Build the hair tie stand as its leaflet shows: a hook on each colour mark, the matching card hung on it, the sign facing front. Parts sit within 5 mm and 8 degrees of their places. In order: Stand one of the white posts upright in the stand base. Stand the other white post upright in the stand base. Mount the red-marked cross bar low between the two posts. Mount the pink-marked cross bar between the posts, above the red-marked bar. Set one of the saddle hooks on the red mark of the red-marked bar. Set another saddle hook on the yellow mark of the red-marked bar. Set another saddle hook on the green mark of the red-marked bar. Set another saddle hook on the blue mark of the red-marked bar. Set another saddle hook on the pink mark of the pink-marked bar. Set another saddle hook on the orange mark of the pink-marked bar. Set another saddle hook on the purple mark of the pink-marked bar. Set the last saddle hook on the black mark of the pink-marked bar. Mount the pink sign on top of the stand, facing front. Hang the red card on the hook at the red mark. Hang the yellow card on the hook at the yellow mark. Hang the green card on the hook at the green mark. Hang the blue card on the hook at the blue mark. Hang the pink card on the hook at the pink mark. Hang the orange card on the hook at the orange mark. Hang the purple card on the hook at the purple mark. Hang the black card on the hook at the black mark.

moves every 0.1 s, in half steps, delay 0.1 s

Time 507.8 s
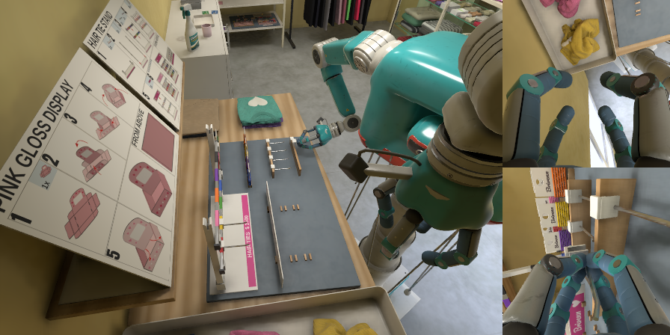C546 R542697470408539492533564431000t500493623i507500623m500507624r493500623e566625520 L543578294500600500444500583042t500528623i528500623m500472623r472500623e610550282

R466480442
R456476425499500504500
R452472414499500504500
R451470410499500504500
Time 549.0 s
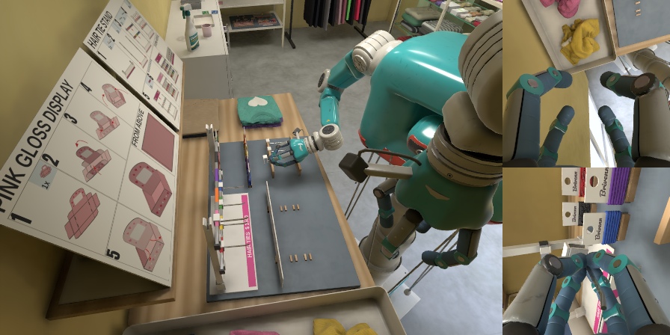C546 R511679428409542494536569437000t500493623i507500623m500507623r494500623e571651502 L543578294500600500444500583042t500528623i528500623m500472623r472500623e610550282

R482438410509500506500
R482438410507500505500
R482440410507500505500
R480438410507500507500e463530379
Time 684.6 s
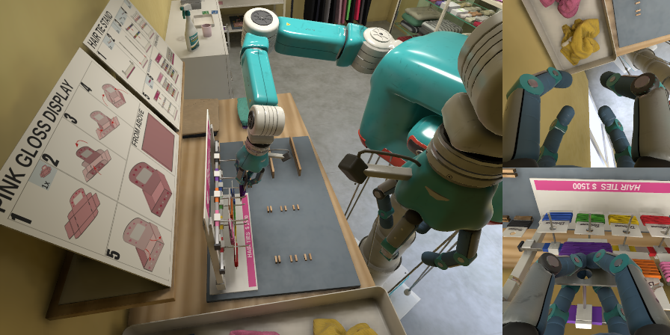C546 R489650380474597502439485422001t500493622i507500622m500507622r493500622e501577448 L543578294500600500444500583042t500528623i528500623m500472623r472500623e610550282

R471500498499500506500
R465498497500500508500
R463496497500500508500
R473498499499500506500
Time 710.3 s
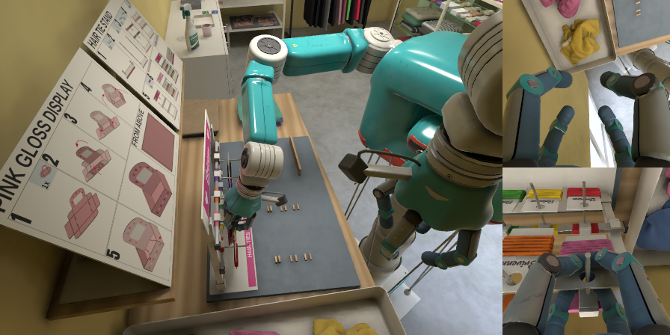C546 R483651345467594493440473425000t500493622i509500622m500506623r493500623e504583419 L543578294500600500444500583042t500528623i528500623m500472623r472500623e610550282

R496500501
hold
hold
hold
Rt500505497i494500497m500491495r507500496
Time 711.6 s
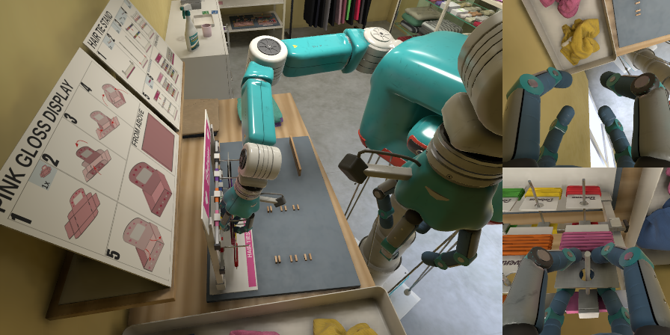C546 R482651345467594493440473425018t500484623i517500622m500515622r485500622e504583419 L543578294500600500444500583042t500528623i528500623m500472623r472500623e610550282

Ri499500501
hold
hold
hold
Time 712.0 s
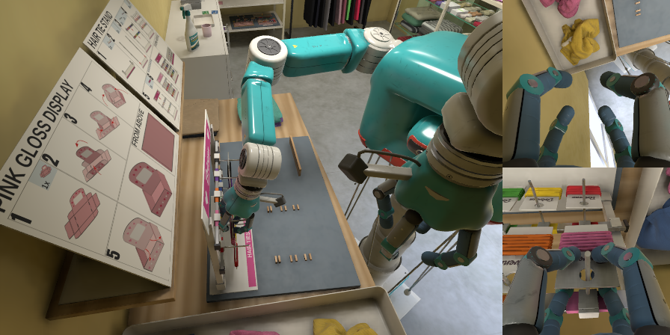C546 R482651345467594493440473425020t500483623i517500623m500516623r483500623e504583419 L543578294500600500444500583042t500528623i528500623m500472623r472500623e610550282

hold
hold
hold
R504484501t500493500i507500500m500507500r493500500e502486500
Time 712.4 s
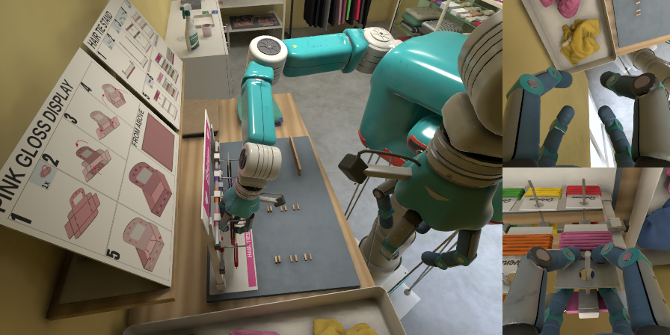C546 R482651345467594493440473425020t500483623i517500623m500516623r483500623e504583419 L543578294500600500444500583042t500528623i528500623m500472623r472500623e610550282

R507468503
R509454502
R511446506
R521444524501500496500
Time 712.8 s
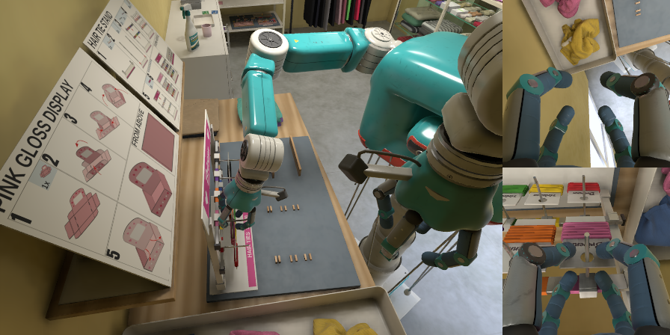C546 R483644345467594493440473425033t500476623i523500623m500523623r477500623e504579420 L543578294500600500444500583042t500528623i528500623m500472623r472500623e610550282

R528450547503500493500
R535470570502500491500
R538492588502500491500e488480582
R540502596504500489500e491484588
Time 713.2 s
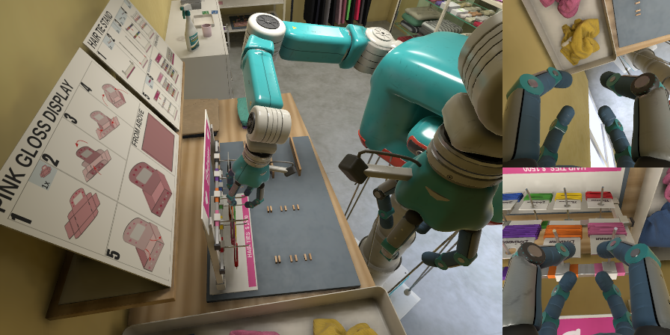C546 R489637357472596494439477425034t500476623i524500623m500523623r476500623e503573429 L543578294500600500444500583042t500528623i528500623m500472623r472500623e610550282

R540500594504498489500e496490582
R542502594503498487500e501494586
R542502595503500487500e506494589
R540502596504500489500e511494585
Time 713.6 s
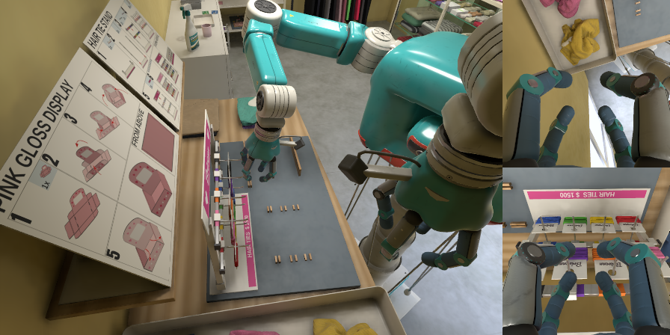C546 R498638377480598496438484423034t500476623i524500623m500523623r476500623e502571448 L543578294500600500444500583042t500528623i528500623m500472623r472500623e610550282

R540502594504500489500e517492582
R539500590504500489500
R535500583502498489500
R527500564502498491500
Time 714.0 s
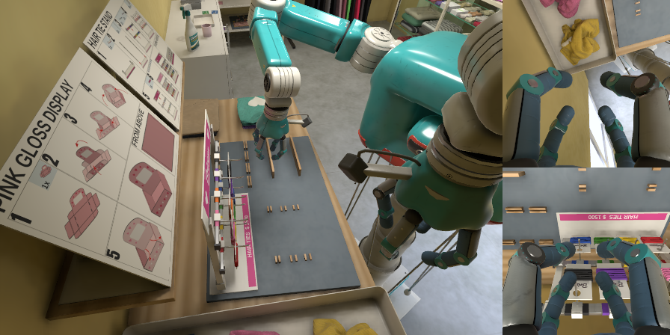C546 R507638397487599498437490423034t500476623i524500623m500523623r476500623e505569467 L543578294500600500444500583042t500528623i528500623m500472623r472500623e610550282

R519500543
R510498520502500498500
hold
hold
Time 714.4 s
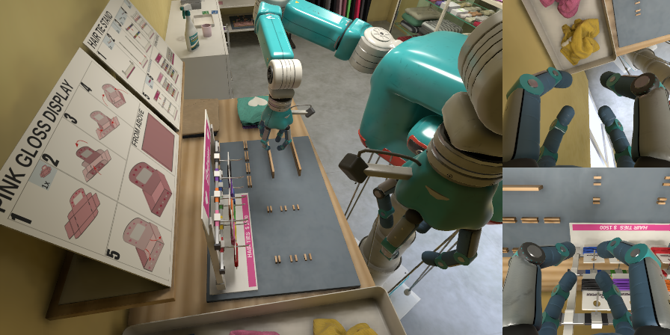C546 R510639405491600498437493422034t500476623i524500623m500523623r476500623e509569476 L543578294500600500444500583042t500528623i528500623m500472623r472500623e610550282

hold
hold
hold
hold
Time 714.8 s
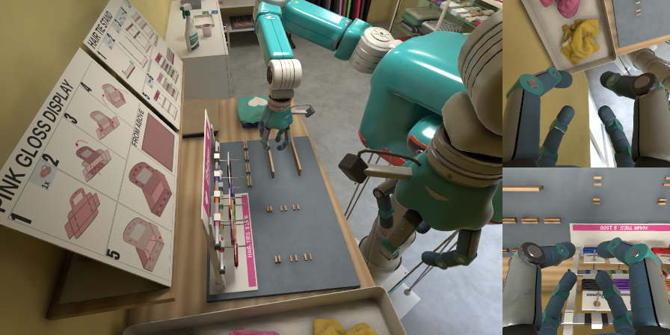C546 R510639405491600499437493422034t500476623i524500623m500523623r476500623e509569476 L543578294500600500444500583042t500528623i528500623m500472623r472500623e610550282

hold
hold
hold
hold
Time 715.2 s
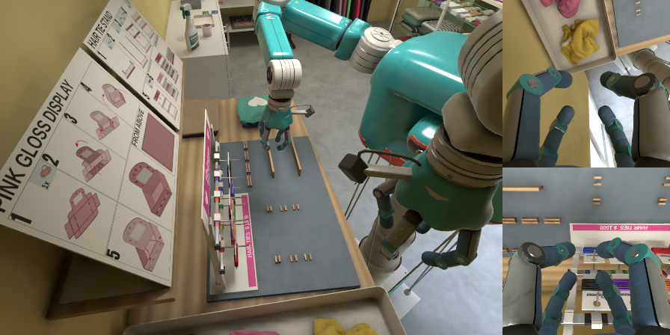C546 R510639405491600499437493422034t500476623i524500623m500523623r476500623e509569476 L543578294500600500444500583042t500528623i528500623m500472623r472500623e610550282

done
